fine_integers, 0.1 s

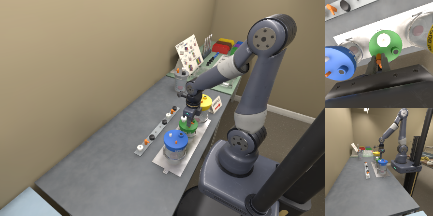R 316 -71 1014, 0 0 -100, 1 -100 0, 15. Base. Camera 114 561 1636, 39 -67 -63, -86 -52 2
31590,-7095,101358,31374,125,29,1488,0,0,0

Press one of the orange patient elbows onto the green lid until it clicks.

31533,-7126,100839,31373,126,32,5,2,5,0
